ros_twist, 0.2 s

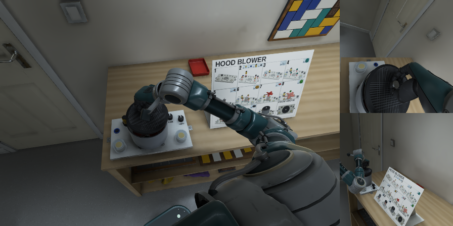R 452 -135 1048, 4 3 -100, 91 40 5, 16, tips 15 32 124, 23 63 125, 7 62 125, -10 43 56, -22 42 51. Base. Head -30 55. Camera 115 -40 1538, 49 -28 -83, -49 -87 0

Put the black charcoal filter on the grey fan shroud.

twist: {linear: {x: -0.002, y: 0.010, z: -0.010}, angular: {x: 0.00, y: 0.00, z: 0.00}}
gripper: {position: 0.001}
thumb: {thumb_x: 0.000, thumb_y: 0.000, thumb_z: 0.000}
index: {index_x: 0.000, index_y: 0.000, index_z: 0.000}
middle: {middle_x: 0.000, middle_y: 0.000, middle_z: 0.000}
ring: {ring_x: 0.000, ring_y: 0.000, ring_z: 0.000}
little: {little_x: 0.000, little_y: 0.000, little_z: 0.000}
cmd_vel: {linear: {x: 0.000, y: 0.000}, angular: {z: 0.00}}
head: {pan: 0.00, tilt: 0.00}
